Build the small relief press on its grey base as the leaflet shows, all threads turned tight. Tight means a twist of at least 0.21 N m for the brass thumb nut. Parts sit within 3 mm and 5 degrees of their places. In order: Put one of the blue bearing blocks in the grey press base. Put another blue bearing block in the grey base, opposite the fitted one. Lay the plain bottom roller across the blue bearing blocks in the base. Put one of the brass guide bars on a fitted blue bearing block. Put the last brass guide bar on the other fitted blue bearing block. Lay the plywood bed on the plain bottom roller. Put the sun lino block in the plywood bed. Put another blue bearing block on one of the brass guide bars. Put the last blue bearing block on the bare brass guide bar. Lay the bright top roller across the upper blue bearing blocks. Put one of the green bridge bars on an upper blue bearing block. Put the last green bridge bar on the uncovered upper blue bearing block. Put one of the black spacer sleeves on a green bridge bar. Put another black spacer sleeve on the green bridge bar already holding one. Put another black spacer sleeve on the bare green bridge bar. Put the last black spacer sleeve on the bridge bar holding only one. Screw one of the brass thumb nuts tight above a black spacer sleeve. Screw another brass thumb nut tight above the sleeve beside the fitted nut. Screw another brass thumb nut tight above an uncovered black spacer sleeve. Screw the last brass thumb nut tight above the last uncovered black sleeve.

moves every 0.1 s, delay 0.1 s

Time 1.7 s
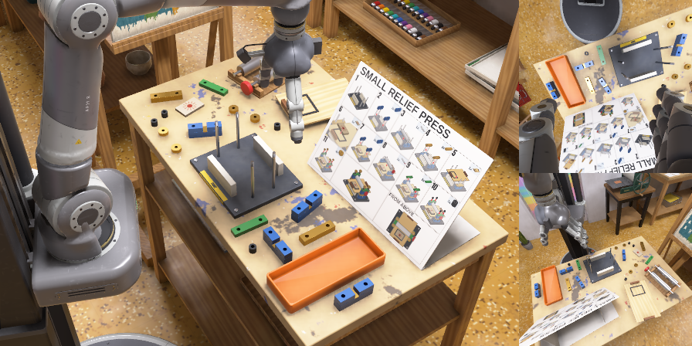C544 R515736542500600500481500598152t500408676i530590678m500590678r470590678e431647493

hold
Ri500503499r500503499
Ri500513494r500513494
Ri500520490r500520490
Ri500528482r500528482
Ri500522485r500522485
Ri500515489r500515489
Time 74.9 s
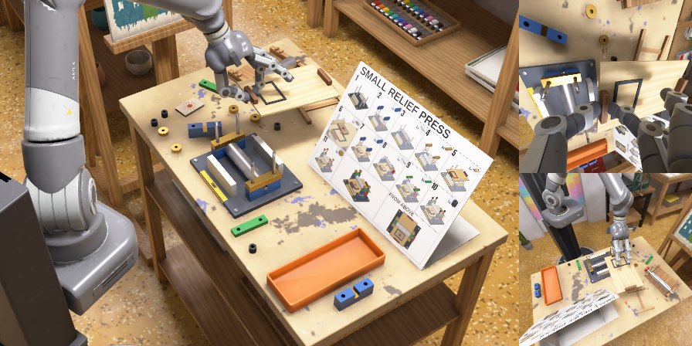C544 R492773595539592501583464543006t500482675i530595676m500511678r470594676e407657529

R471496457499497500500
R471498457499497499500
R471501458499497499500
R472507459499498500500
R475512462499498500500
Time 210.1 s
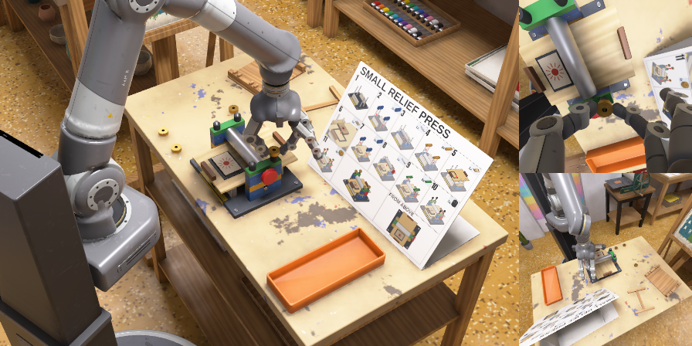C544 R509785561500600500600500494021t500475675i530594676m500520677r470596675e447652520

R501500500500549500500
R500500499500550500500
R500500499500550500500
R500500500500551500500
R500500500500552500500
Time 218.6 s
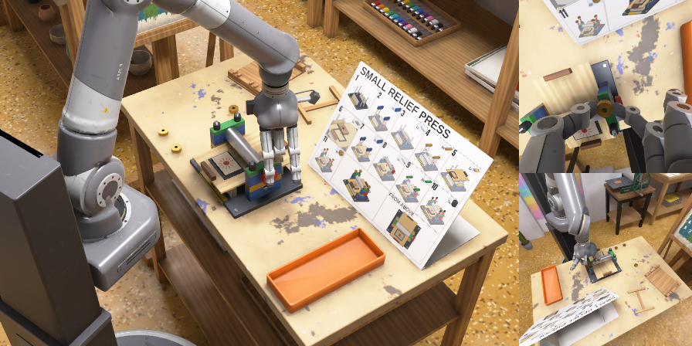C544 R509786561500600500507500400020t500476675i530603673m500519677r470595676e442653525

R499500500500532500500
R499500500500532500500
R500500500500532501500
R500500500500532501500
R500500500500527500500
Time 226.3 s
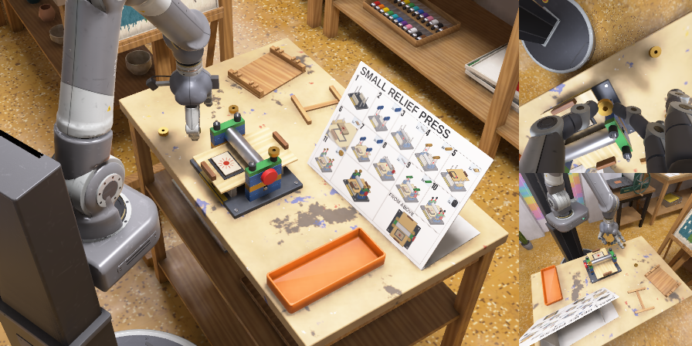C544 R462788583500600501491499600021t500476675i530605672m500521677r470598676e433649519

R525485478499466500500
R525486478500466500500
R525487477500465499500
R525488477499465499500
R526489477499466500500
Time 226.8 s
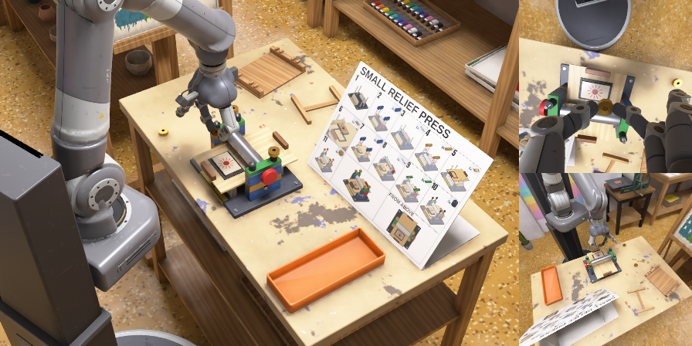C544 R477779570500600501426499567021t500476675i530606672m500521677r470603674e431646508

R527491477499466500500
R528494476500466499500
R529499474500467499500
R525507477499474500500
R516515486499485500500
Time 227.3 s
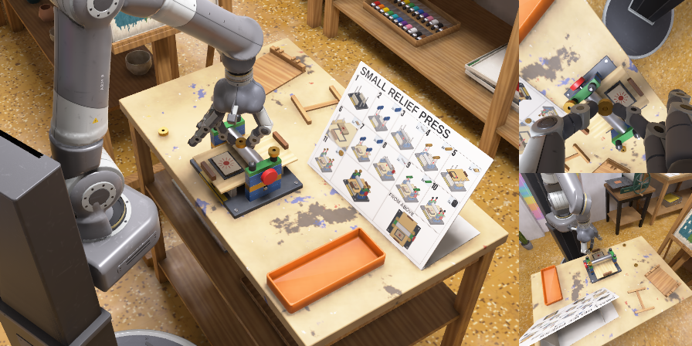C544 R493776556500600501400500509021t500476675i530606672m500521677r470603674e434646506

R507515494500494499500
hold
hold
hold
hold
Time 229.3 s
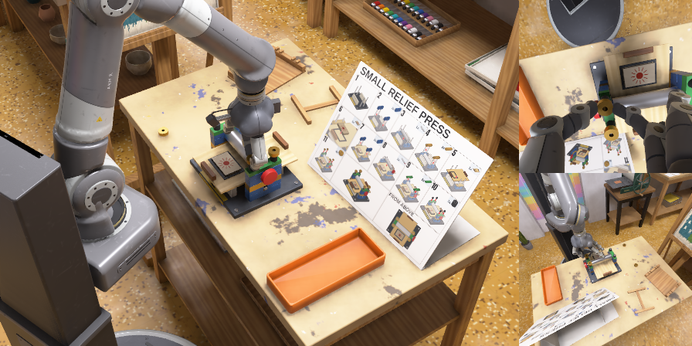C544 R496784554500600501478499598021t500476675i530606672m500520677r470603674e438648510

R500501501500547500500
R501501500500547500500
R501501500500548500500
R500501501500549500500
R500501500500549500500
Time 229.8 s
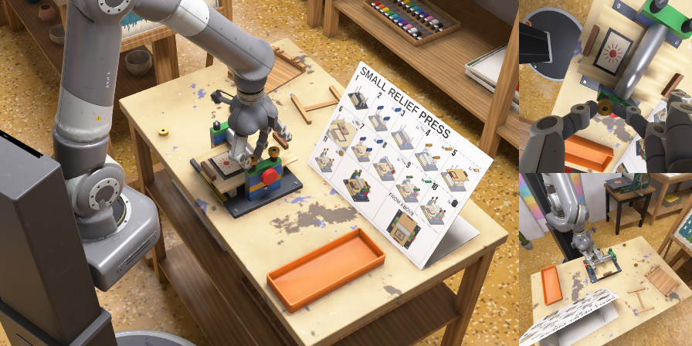C544 R496784553501600500571499570021t500476675i530606672m500520677r470603674e436648512

R501501500500549500500
R500501500500548500500
R500501500500548500500
R501501500500549500500
R500501500500549500500
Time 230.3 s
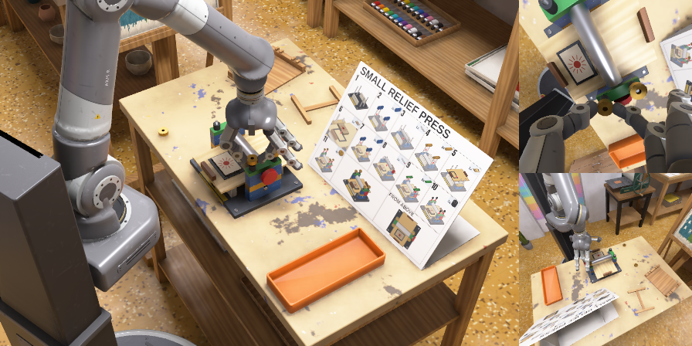C544 R496784553501600499599499484021t500476675i530606672m500520677r470603674e436648513

R500501500500549500500
R500501500500550500500
R500501500500550500500
R500501500500550500500
R500501500500550500500
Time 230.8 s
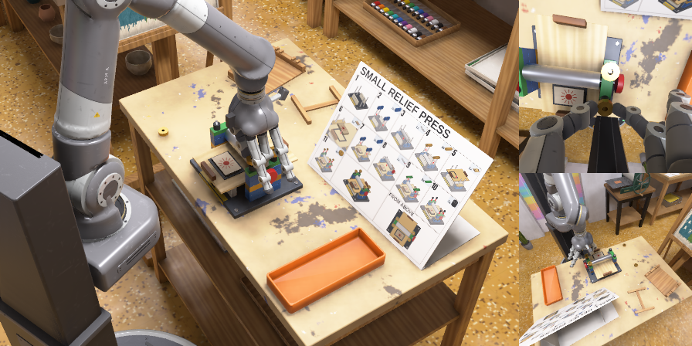C544 R496784553500600499543499410021t500476675i530606672m500520677r470603674e435648515

R500501500500551500500
R500501500500552500500
R500501500500551500500
R500501500500551500500
R500501501500550500500t500505499i500501499m500493498r500503498
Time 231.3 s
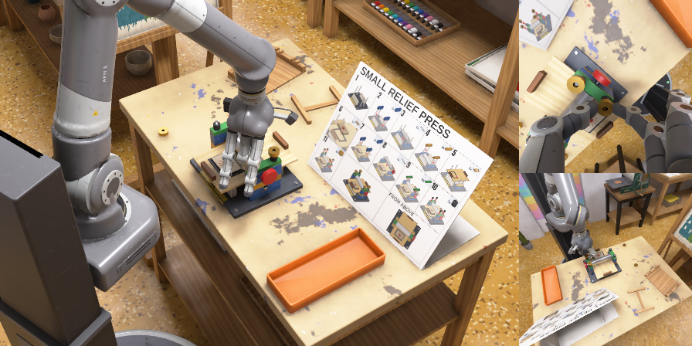C544 R496784553499600500449499414021t500476675i530606672m500520677r470603674e433648518

R500501501500547500500t500501500i500501500m500499500r500501500
R500501500500542500500t500498500m500501500
R500501500500526500500t500497500m500502500e496501507
R500500500500509500500t500496500m500503500
Rt500496500m500504500
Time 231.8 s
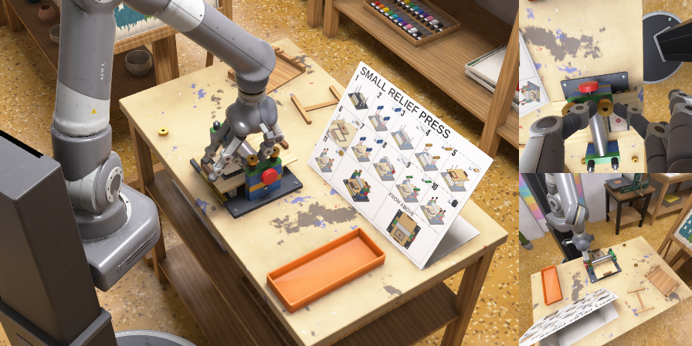C544 R496784553499600501406499467026t500474675i530606671m500523678r470603673e431649520

R500500500500500500500i500504497m500504500r500506496
Ri500511492m500504500r500513491
Rt500498500i500514490r500516488
R500501500500498500500i500513490r500512491
R499501499500494499500i500508493r500510492
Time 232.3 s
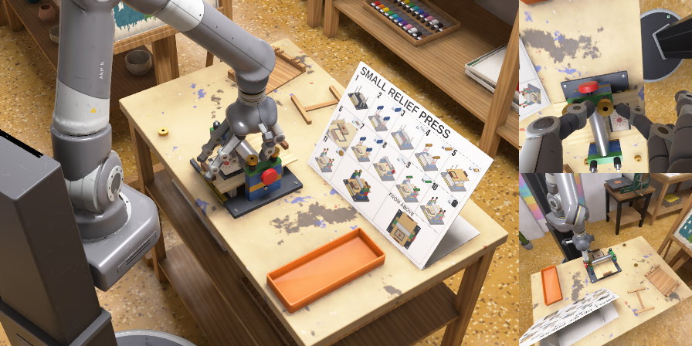C544 R496784554499600501406499467034t500470676i530618663m500528678r470616664e432649520

R499501499500478499500i500505496r500507494
R500500499500460499500i500503497
R501500499500452500500
R501500499500450500500r500503497
R501500500500450500500
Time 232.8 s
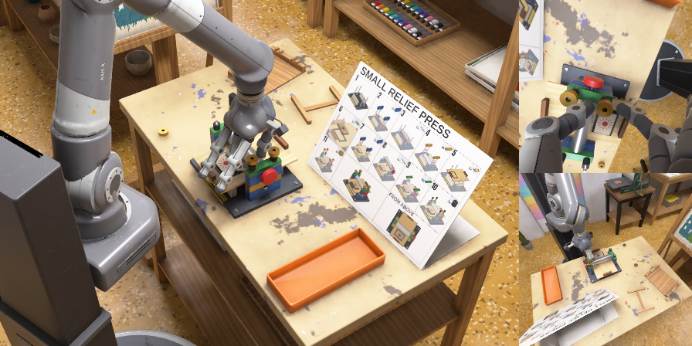C544 R496785553500600500444500417035t500469676i530624657m500528678r470622660e433648518

R500500500500451500500
R501500500500451500500
R501500500500451500500
R501500500500451500500
R500500500500451500500
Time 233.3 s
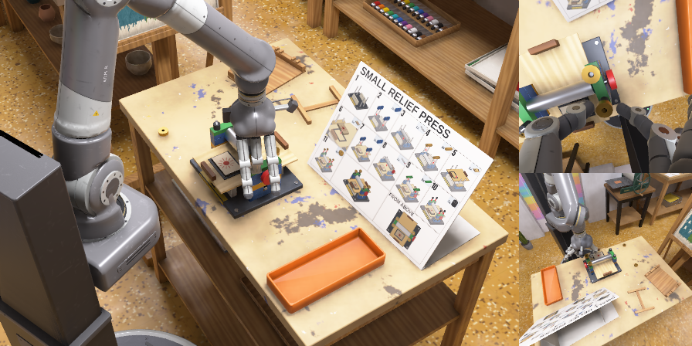C544 R496785553500600500527500404036t500469676i530624657m500528678r470622660e434648516

R500499501500451500500
R501499501500450500500
R501500500500451500500
R500500500500451500500
R500500501500450500500
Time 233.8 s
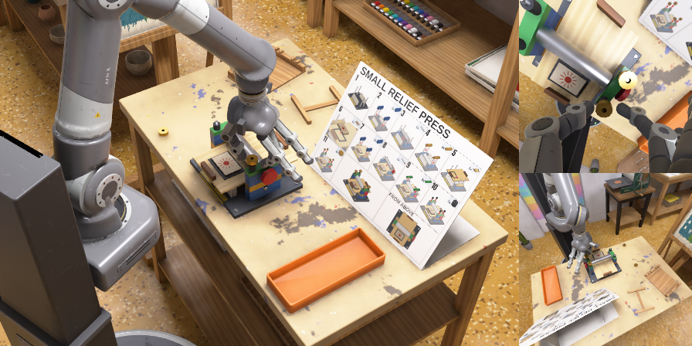C544 R497785553500600500595500468036t500469676i530624657m500528678r470622660e436648514

R500500501500451500500
R500500501500451500500
R500500500500451501500
R500500500500451501500
R500500501500451500500
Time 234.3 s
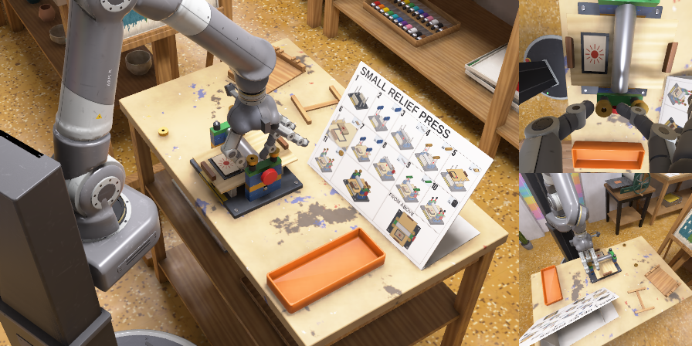C544 R497785554500600500574500567036t500469676i530624657m500528678r470622660e438648513

R499500500500451500500
R498500500500451500500
R499500500500451500500
R500500500500451500500
R500500500500451500500
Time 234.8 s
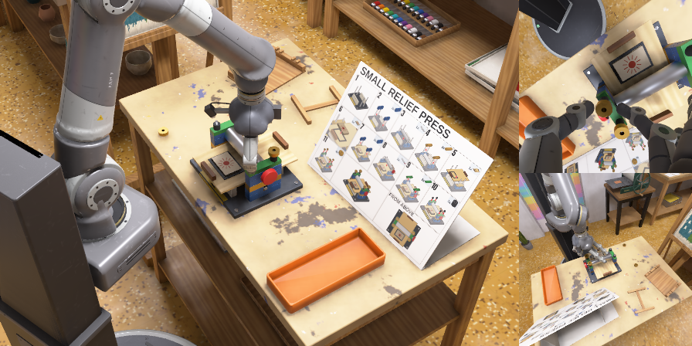C544 R496785554500600500487500599036t500469676i530624657m500528678r470622660e439648511

R499500499500451500500t500501500m500499500r500503497
R499500499500451500500t500504500m500496500
R500500500500452500500
R500500500500453500500t500504500m500496500
R500500499500453500500t500504500m500496500
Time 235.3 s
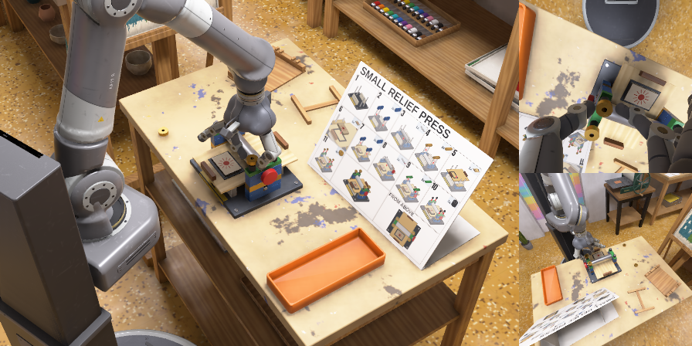C544 R496785554500600500416500554030t500472676i530624657m500525678r470621660e439648510

R500500499500462500500t500501500m500498500
R500500500500498500500t500504499i500497503m500494498r500502498
R500500501500533500500t500507498i500493506m500490497r500498502
R500500501500546500500t500509497i500493506m500487495r500494505
R500500501500548500500i500492506m500490496r500492506
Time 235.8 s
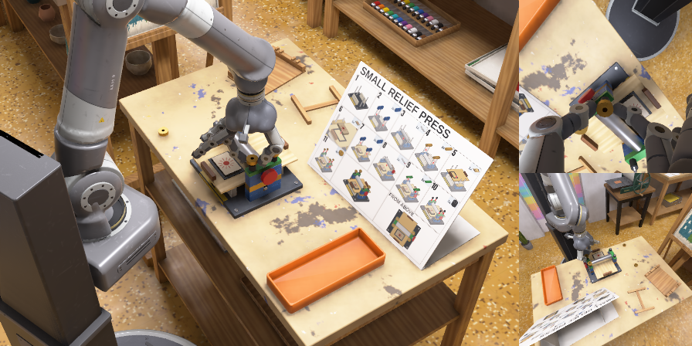C544 R496785554500600500405500531023t500475675i530622659m500521677r470620661e439648509

R500500500500548500500t500510497i500492506m500489496r500492506
R500499500500547500500i500492506r500493505
R500499501500547500500i500492505m500489497r500493504
R500500501500549500500i500492505
R500500501500549500500i500492505r500495503
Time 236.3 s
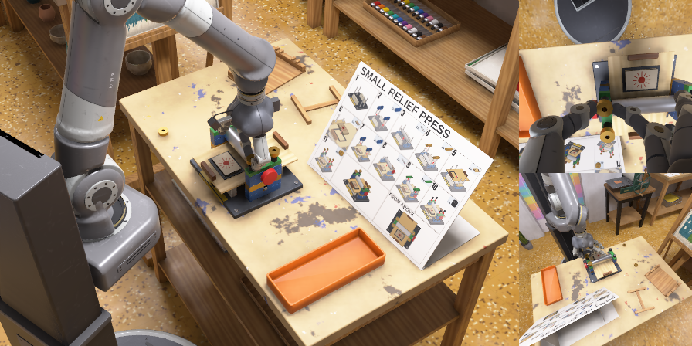C544 R496785554500600500477500597021t500475675i530609669m500520677r470608670e439648511

R501500500500549500500i500492505r500493504
R501500500500550500500t500509497i500492504r500493504
R500500501500549500500
R500500501500549500500
R501500500500550500500i500496501r500498501
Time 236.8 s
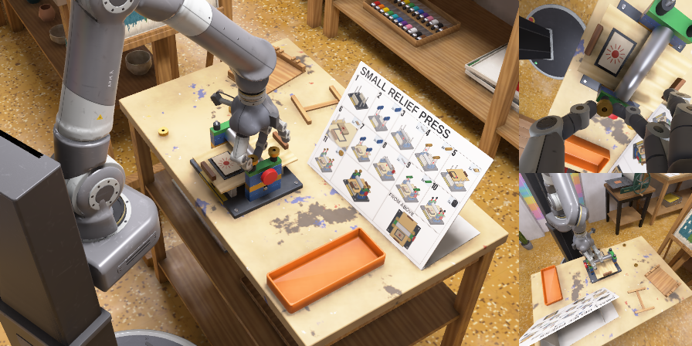C544 R496785554500600500567500574021t500475675i530598675m500519677r470600675e438648513

R501500500500549500500
R501500500500549500500
R501500500500550500500
R500500500500549499500
R500500500500549499500
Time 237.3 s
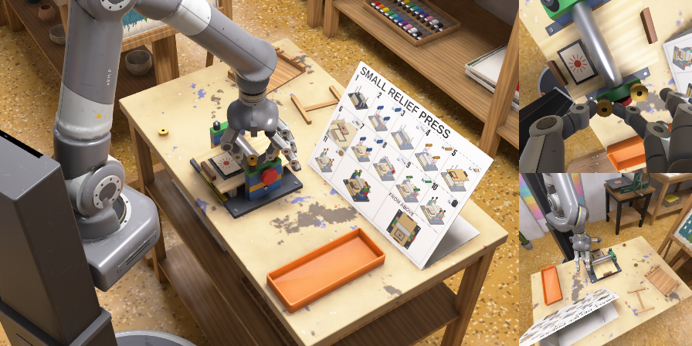C544 R497785553499600500600501495021t500475675i530594676m500519677r470598675e437648514

R501500500500550500500
R501500500500550500500
R500500500500549500500
R500500500500549500500
R500500500500549500500
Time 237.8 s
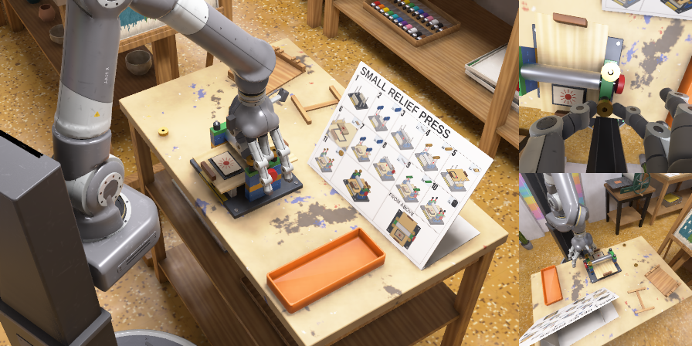C544 R496785553500600500545500411021t500475675i530594676m500520677r470598675e435648516

R500500500500549500500
R500500500500549500500
R500500500500550500500
R500500500500550500500
R500500500500546500500t500506498m500493498r500499500
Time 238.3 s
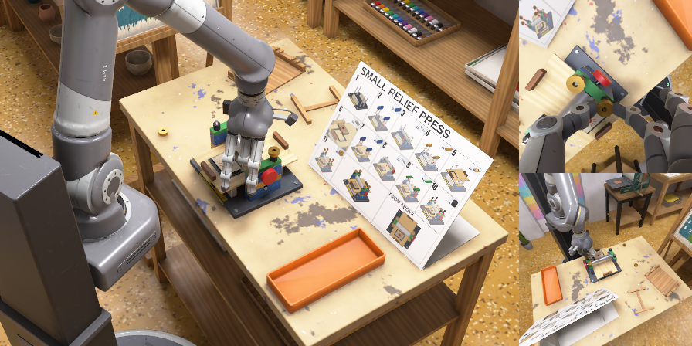C544 R496785553499600500451500413021t500476675i530594676m500520677r470598675e433648518

R500500500500538500500t500501500m500498500r500499500
R500500500500530500500t500499500m500501500r500501500
R500500500499526500500t500497500m500502500r500501500
R500500500499523500500t500496500m500503500e495501507
R500500500500514500500t500495500i500504498m500506500r500503498
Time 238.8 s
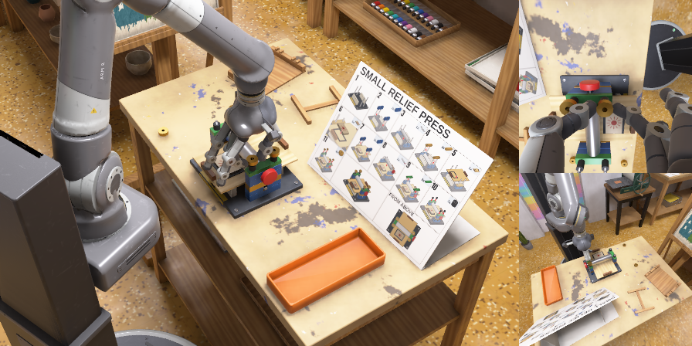C544 R496785553500600500408499461025t500473676i530594676m500522678r470599675e431649521

Ri500514493m500506500r500514492
R500500500t500498500i500522488r500520487
Ri500521488r500519487
Ri500514490r500511491
Ri500510492r500509493
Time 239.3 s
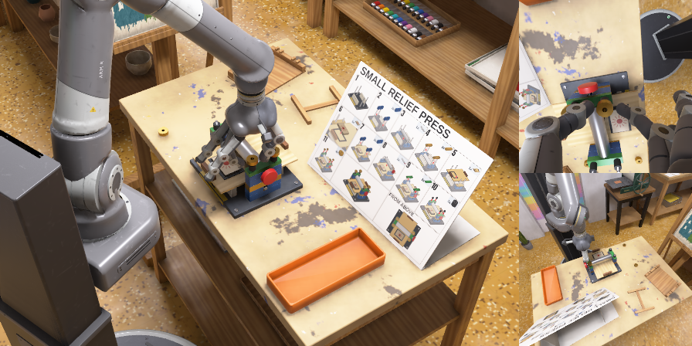C544 R496785553500600500405500468035t500470676i530614666m500528678r470615665e431649521

R500500499500486500500r500505496
R500500499500466500500i500505496r500505496
R501500499500454499500i500505496
R501500500500450500500
R500500500500450500500r500501499
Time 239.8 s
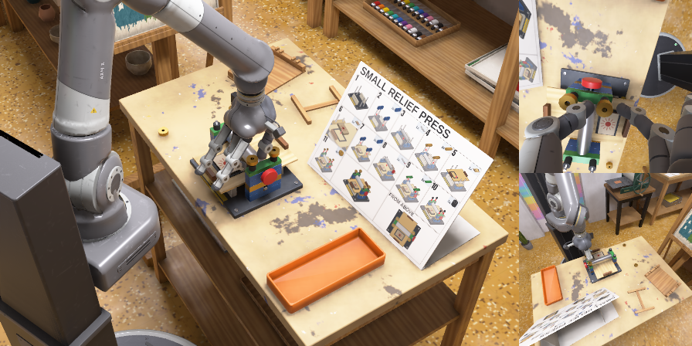C544 R496785553500600500436500423036t500470676i530623658m500528678r470623658e432649519

R501500500501451500500i500502498r500502498
R501500499500451500500
R501500499500451500500
R501500500500451500500r500503497
R501499500500451500500
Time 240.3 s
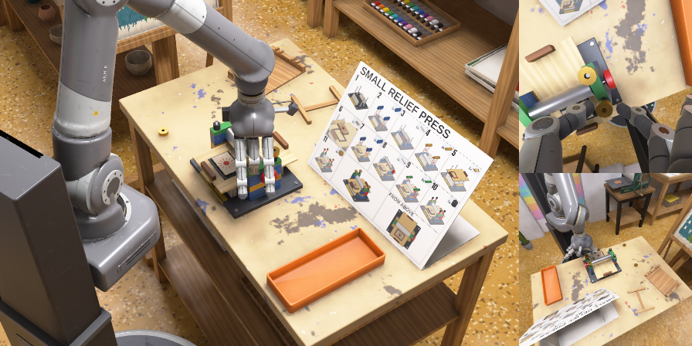C544 R496785553500600500527500404036t500470676i530623659m500528678r470622659e434648516

R501499500500451500500
R501500501500451500500
R500500501500451500500
R500500501500451500500
R500500501500451500500
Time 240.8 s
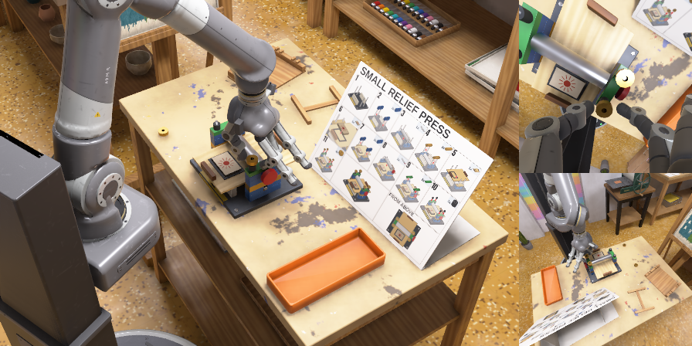C544 R497785553500600500595500468036t500470676i530623659m500528678r470622659e436648515

R500500501500451500500
R500500500500450500500
R500500500500450500500
R500500500500451500500
R500500501500451500500
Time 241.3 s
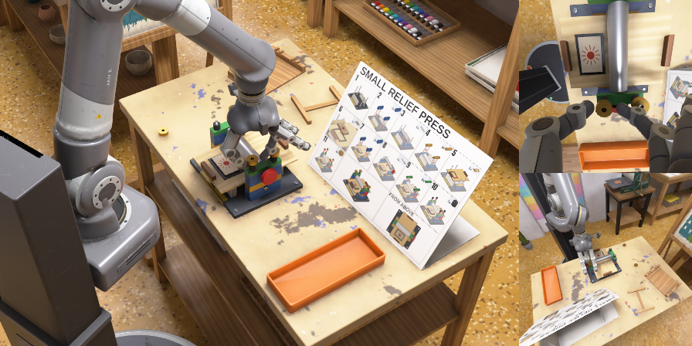C544 R497785554500600500580499560035t500470676i530623659m500528678r470622659e437648513

R499500501500451500500
R499500500500451500500
R499500500499451500500
R499500500499451500500
R499500500500451500500
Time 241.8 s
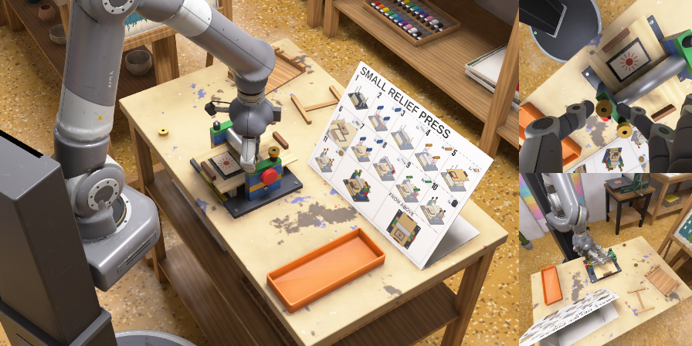C544 R496785554500600500496500600035t500470676i530623659m500528678r470622659e438648511

R500500499500451500500
R500500499500451500500t500505500i500502498m500496500r500502498
R499500500500452500500
R499500500500452500500
R500500499500453500500t500499500m500496500r500503497
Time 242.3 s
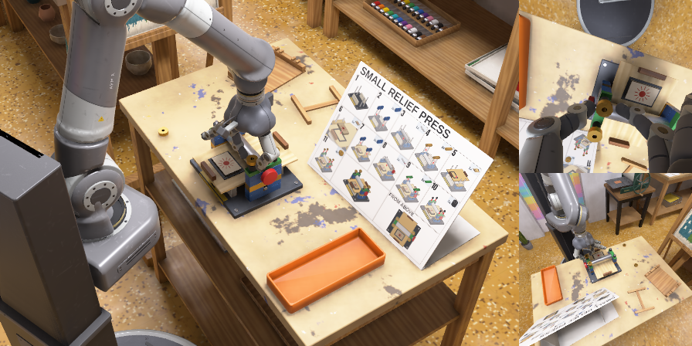C544 R496785554500600500416500554029t500472676i530622659m500525678r470621660e439648510

R500500499500454500500t500501500m500499500
R500500500500479500500t500505499i500501499m500494499r500502498
R500500500500518500500t500509498i500497502m500490497r500498502
R500500501500541500500t500501500i500503497m500501500r500504496
R500500501500547500500t500503499i500504497m500497499r500504496
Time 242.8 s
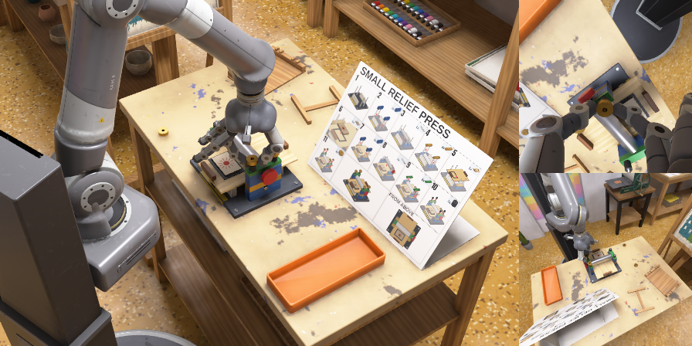C544 R496785554500600500405500531022t500475676i530618663m500520677r470619662e439648509

R500500501500548500500t500506498i500502498m500492497r500500499
R500500500500549500500t500509497i500496503m500487496r500492506
R500500500500549500500i500492506r500492506
R500500500500550501500t500509497i500492506m500488496r500492506
R500499500500550501500i500492506r500492505
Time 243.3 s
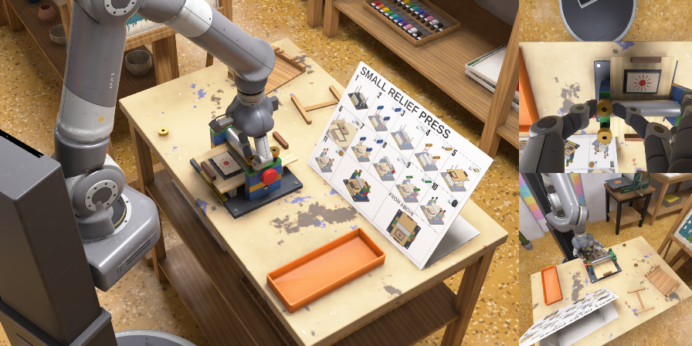C544 R496785554500600500470500595021t500475676i530616665m500520677r470615664e439648511

R500499500500549500500t500510497i500492505r500492505
R500500500500549500500i500492505r500492505
R500500500500550500500i500493504r500492505
R500499501500550500500t500509497i500492504r500492504
R500499500500549500500r500492504
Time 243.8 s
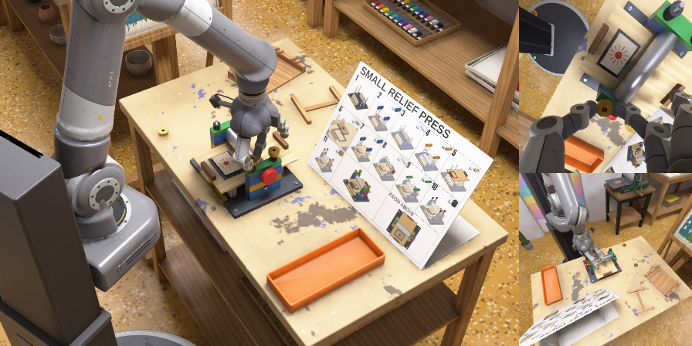C544 R497785554500600500554500584021t500475675i530605671m500520677r470605670e438648513

R500500500500549500500i500494503r500493504
R500500501500549500500i500494503
R500499500500549500500r500496502
R501499500500550500500
R500500501500550499500
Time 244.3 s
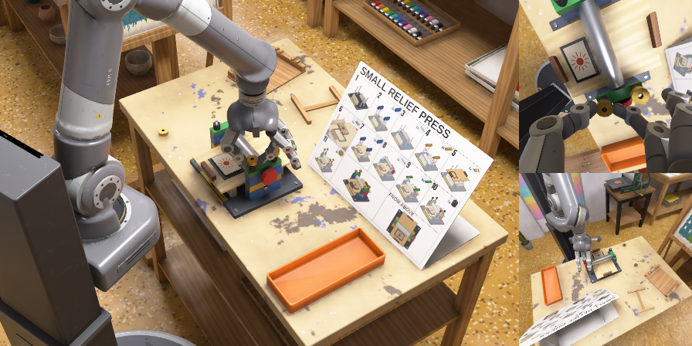C544 R496785553499600500600501504021t500475675i530596676m500520677r470596676e437648514

R500500500500549499500
R501499500500549500500
R501500500500549500500
R500500500500549500500
R500499500500550500500
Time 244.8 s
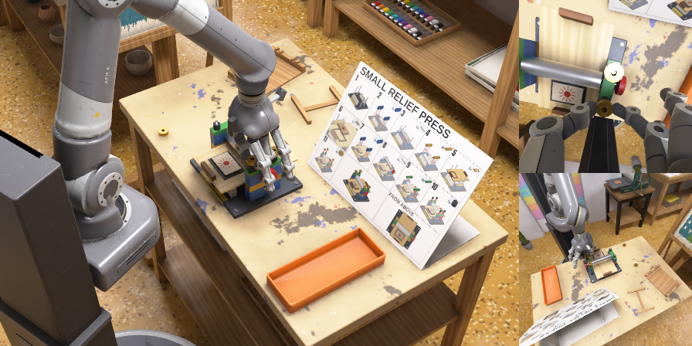C544 R496785553500600500552500414021t500475675i530595676m500520677r470594676e435648516

R500500500500550500500
R500500500500549499500
R500499500500549499500
R500500500500550500500
R500500500500549500500t500508498m500490497
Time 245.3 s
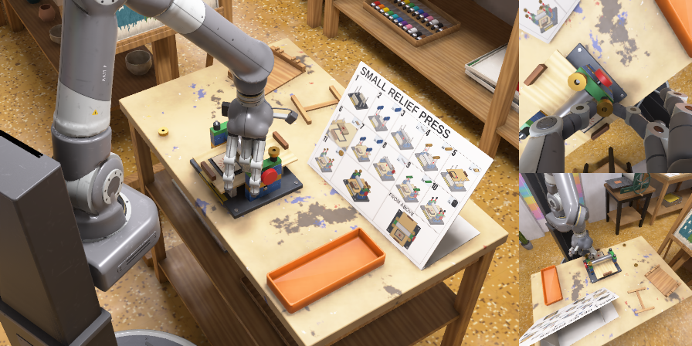C544 R496785553500600500458500409021t500475675i530595676m500520677r470594676e433648518

R500500500500549500500t500503499m500496499
R500500500500549500500t500499500m500501500
R500500500500536500500t500498500m500502500e494502508
R500500500500516500500t500497500m500503500
Rt500496500m500503500
